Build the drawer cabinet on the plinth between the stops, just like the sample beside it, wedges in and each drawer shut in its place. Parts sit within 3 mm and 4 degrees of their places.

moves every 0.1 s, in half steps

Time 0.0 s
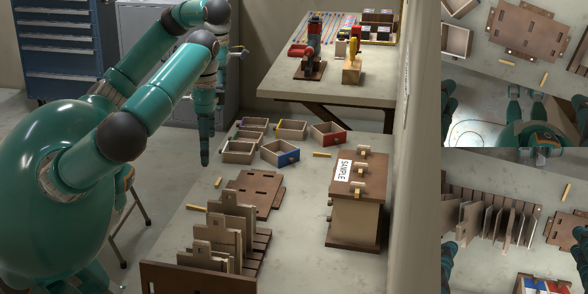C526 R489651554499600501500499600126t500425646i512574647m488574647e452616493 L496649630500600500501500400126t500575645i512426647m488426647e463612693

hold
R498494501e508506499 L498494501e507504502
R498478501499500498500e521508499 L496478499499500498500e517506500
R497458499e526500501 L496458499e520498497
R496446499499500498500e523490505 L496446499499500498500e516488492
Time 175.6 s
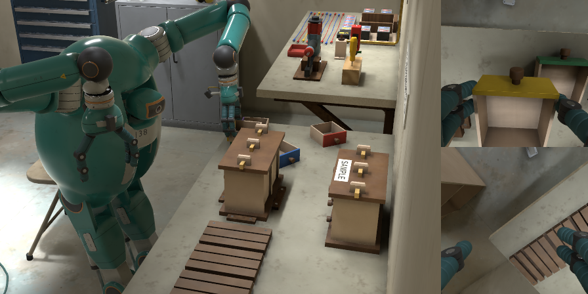C526 R435653532500600500578500562098t500442646i512556647m488557647e364614547 L504699685512599497527500596082t500551646i512451647m488451647e511618759

L413508406e545502369
L429500396
L442494385
L452490383
L462488393
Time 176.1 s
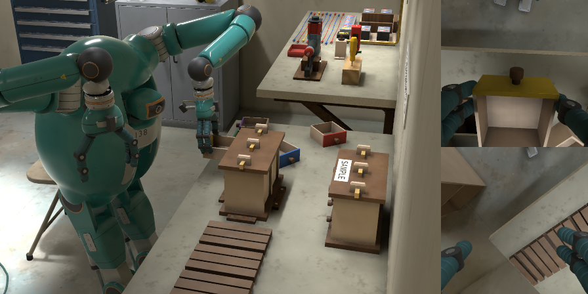C526 R435653532500600500578500562098t500442646i512556647m488557647e364614547 L487698655512599497528500596082t500551646i512451647m488451647e519619721

L474490408e487496403
L492498437e489500440
L510506462e495508474
L511506483e498506494
hold
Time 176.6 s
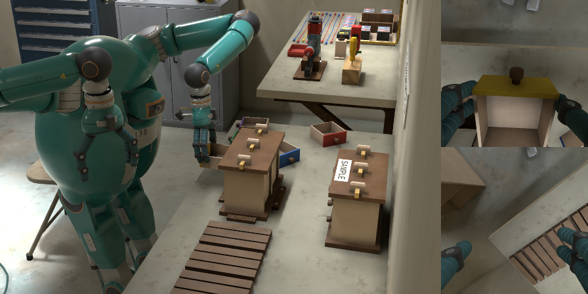C526 R435653532501600500578500562098t500442646i512556647m488557647e364614547 L487698642511599496528500596082t500551646i512451647m488451647e517620706

hold
hold
L508498497
L513498493
L513500493
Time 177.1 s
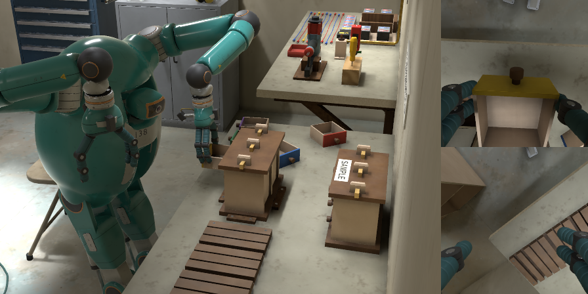C526 R435653532500600500578500562098t500442646i512556647m488557647e364614547 L488698641511599496528501596082t500551646i512451647m488451647e517620706

L513500495499500498500
L517500494
L521500495
L529500492
L536500489
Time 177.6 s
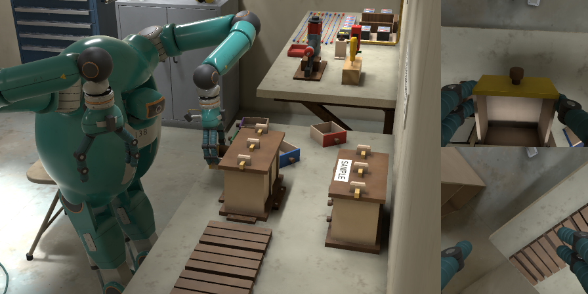C526 R435653532500600500578500562098t500442646i512556647m488557647e364614547 L495698640512599496528501596082t500551646i512451647m488451647e517621707

L538500489
L535502490
L525502491498500494500
L515504495497500491500
L506502498497500492500
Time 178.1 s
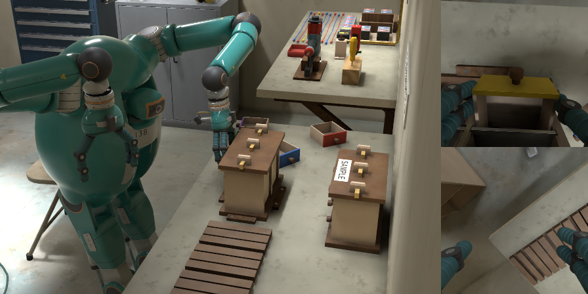C526 R435653532500600500578500562098t500442646i512556647m488557647e364614547 L502699638516599495528501596082t500551646i512451647m488451647e518622708

hold
hold
hold
Lt500483499i500514499m500514499
Lt500499500i500500501m500500501
Lt500501500i500499500m500498500
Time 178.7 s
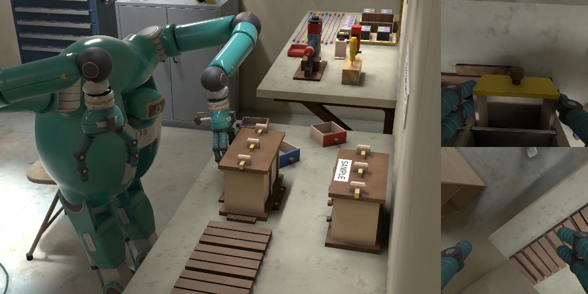C526 R435653532500600500578500562098t500442646i512556647m488557647e364614547 L502699638516598495528501596085t500553646i512450647m488450647e518622708

Lt500502500i500497500m500497500
Lt500503500i500497500m500497500
Lt500506500i500493500m500494500
Li500495500m500495500
Lt500503500
hold
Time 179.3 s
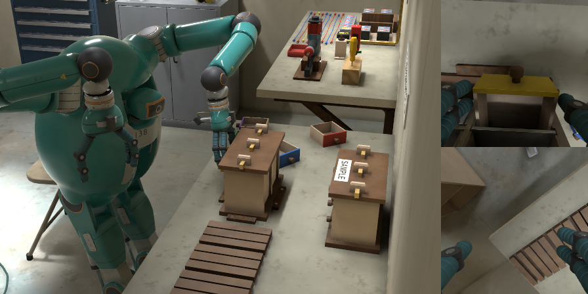C526 R435653532500600500578500562098t500442646i512556647m488557647e364614547 L502699638516598495528501596098t500559646i512444647m488444647e517622708

Lt500499500
L488502502
L465508510
L454510525501500497500e498490494
L458512543500500494500
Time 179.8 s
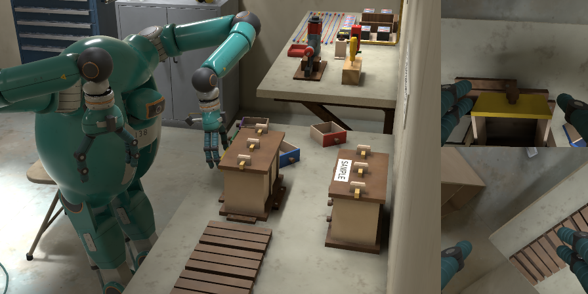C526 R435653532500600500578500562098t500442646i512556647m488557647e364614547 L494700641518598495528500596097t500558646i512443647m488443647e517621707

L471512557499500492500
L488510568497500492500
L506508559498498494500
L520504533
L532500508
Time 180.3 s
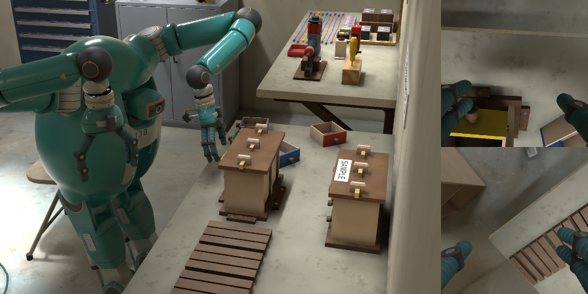C526 R435653532501600500578499562098t500442646i512556647m488557647e364615547 L495702654523597493527500596097t500558646i512443647m488443647e519620716

L542498492
L544498487
L542498487
L529498492
L514500497
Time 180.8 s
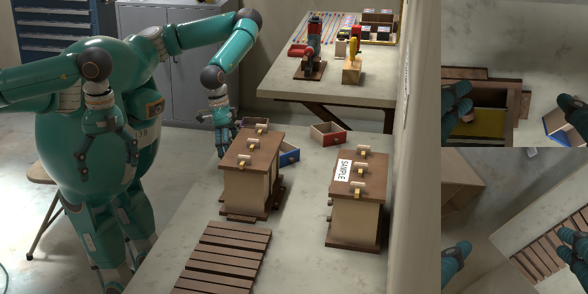C526 R435653532500600500578500562098t500442646i512556647m488557647e364615547 L504702652523597494527500596097t500558646i512443647m488443647e519621720

hold
hold
L487498511t500503500i500497500m500497500
L477496525m500496500e498488511
L486496550e497486539
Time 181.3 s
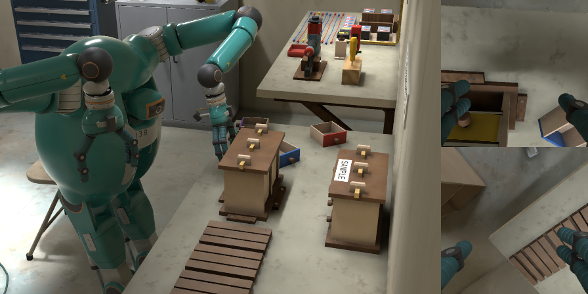C526 R435653532500600500578499562098t500442646i512556647m488557647e364615547 L502701656523597494527500596102t500560646i512441647m488440647e519620721

L505498573501500502500m500499500
L523502594503498508500
L532504608503496514500
L535504611504494518500
L536504613504492518500
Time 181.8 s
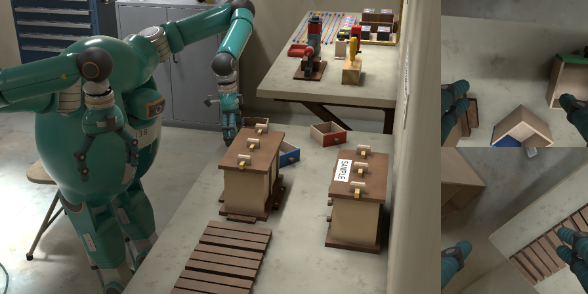C526 R435653532500600500578499562098t500442646i512556647m488557647e364615547 L508702683513599496524501597103t500561646i512441647m488440647e515619751

L534504613506494517500e446492617
L532504614506494517500
L529504613505494513500
L524506617503496509500
L518504617502498506500
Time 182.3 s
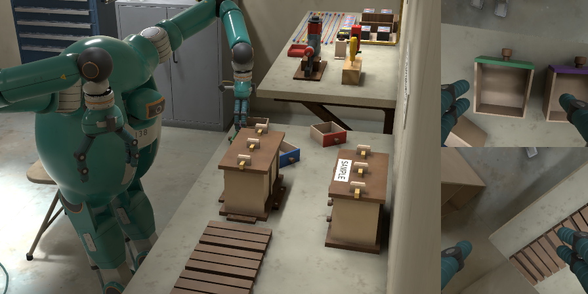C526 R435653532501600500578499562098t500442646i512556647m488557647e364615547 L515703715500600500519500598103t500561646i512441647m488440647e497619779

L513504614
L508506601
L507508585
L504518554
L503524527
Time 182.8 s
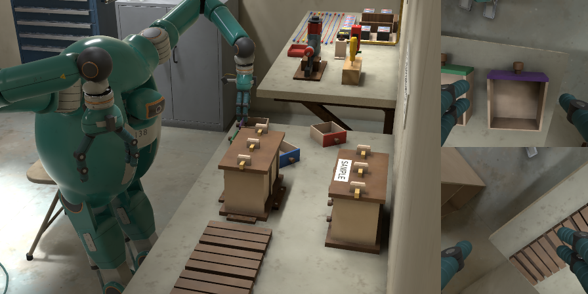C526 R435653532501600500578499562098t500442646i512556647m488557647e364615547 L516706737500600500519500598103t500561646i512441647m488440647e479619793

L501518508
hold
hold
hold
hold
L500516500501500502500
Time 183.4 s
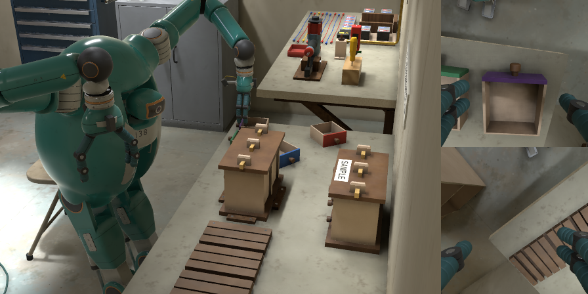C526 R435653532500600500578500562098t500442646i512556647m488557647e364615547 L517708737500600500519500598103t500561646i512441647m488440647e479619793

L500534500
L500540500
L500534500t500495500i500503500m500503500
L500522500t500488500i500511500m500511500
L500512500
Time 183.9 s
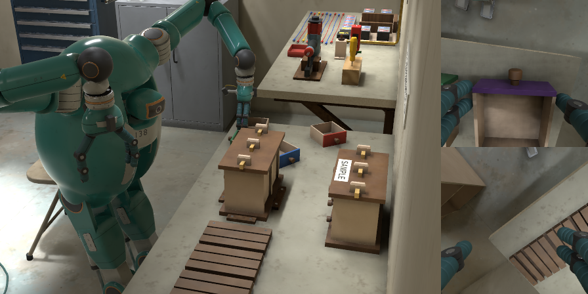C526 R435653532500600500578500562098t500442646i512556647m488557647e364615547 L516717737499600500519500598089t500553646i512447647m488446647e483620792

Lt500492500i500511500m500511500
Lt500504500i500499500m500499500
Lt500495500i500508500m500507500
Lt500480500i500517500m500516500
Lt500469497i500523498m500524498
